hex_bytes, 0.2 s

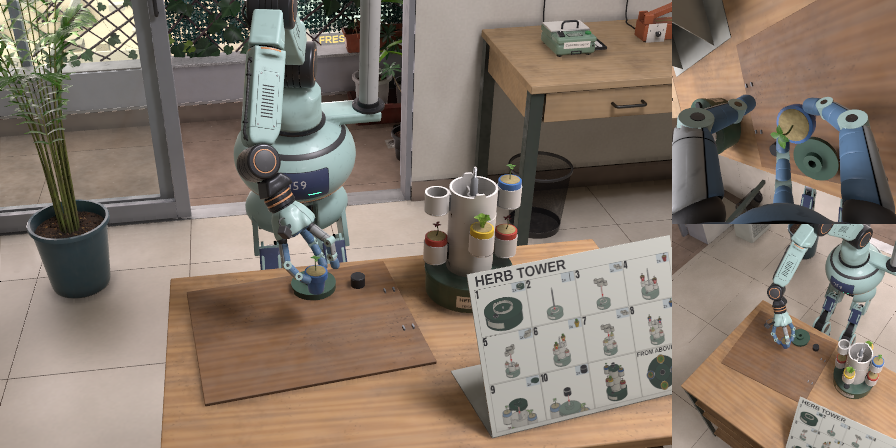R -59 996 1461, 47 84 -29, -71 55 44, 59, tips 0 -44 146, 29 16 148, -31 17 149. Base. Camera 1142, -1 52 85, 100 2 0

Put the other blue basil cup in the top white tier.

76D6A56C4800800800AF1800800800800800800800800800800800800
